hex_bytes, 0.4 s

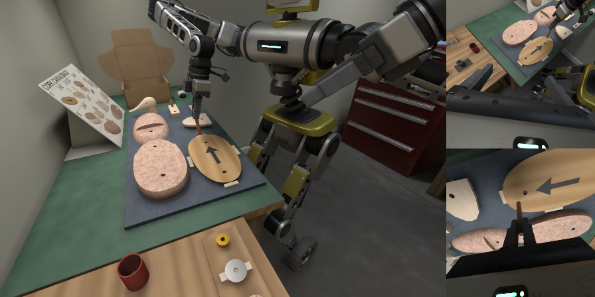R -110 269 645, -21 97 -8, 37 0 -93, 11. L 149 105 332, -67 67 33, 50 8 86, 110. Base. Camera 1197, -3 54 84, 100 6 0

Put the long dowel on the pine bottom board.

86687E8116767F4265FEE800800800800800800000800800800
